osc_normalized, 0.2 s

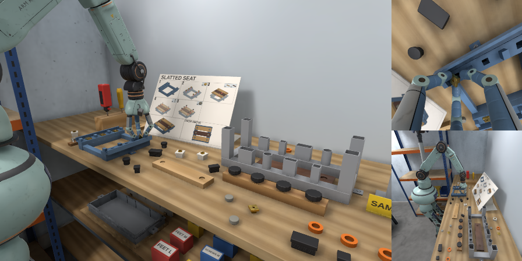R 452 21 48, 1 0 -100, -50 87 -1, 21, tips 0 -19 146, 17 5 146, -17 8 146. Base. Camera -107 -726 354, 74 60 -30, 63 -78 -2

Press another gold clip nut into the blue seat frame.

[0.000, 0.006, 0.040, -0.004, 0.001, -0.002, 0.46, 0.000, -0.031, 0.004, 0.026, 0.023, 0.003, -0.022, 0.016, 0.005, 0.000, 0.000, 0.000]
